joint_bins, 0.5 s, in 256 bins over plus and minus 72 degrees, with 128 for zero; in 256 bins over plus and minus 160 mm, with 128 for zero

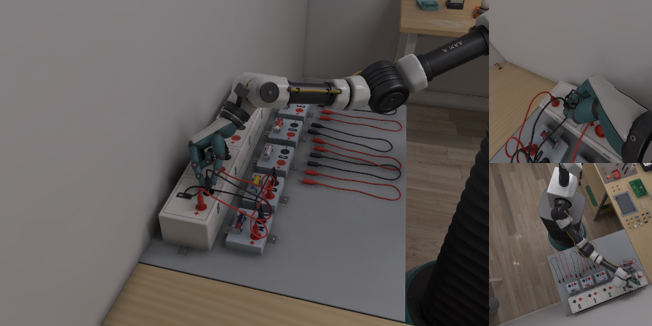R joints 55 31 49 45 -55 30, 706 -465 938, 43 58 -70, 78 -62 -3, 1, tips 14 36 125, 16 58 126, 7 45 63, -10 43 56, -22 42 51. Torso joints 314. Base. Camera 1112 161 1576, -49 -60 -63, -77 64 -2

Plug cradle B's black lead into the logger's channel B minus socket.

129 128 125 129 128 126 0 129 138 124 129 118 123 128 128 128 128 129 127 127 129 127 128 128 128 128
